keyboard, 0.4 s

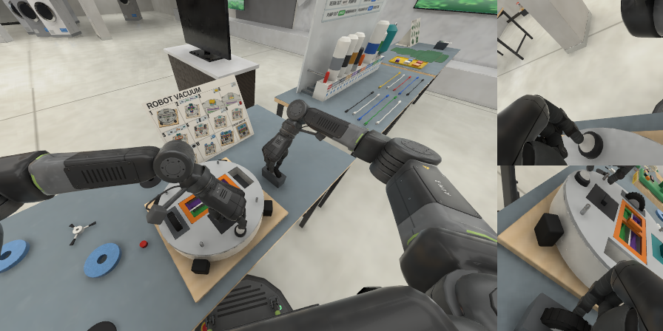R 105 489 420, -1 100 0, -75 0 -66, 5, tips 15 33 124, 16 60 126, 7 46 63, -10 43 56, -22 42 51. L -46 435 181, 1 100 0, -95 1 30, 26, tips 14 -19 124, 15 -75 125, 6 -44 72, -10 -41 63, -22 -40 56. Base. Head -11 46. Camera 1380, 1 75 67, 100 -1 0

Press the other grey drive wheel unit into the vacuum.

R> x5 L> a1 f8 w1 x1 ring 0 0 2 little 1 1 1
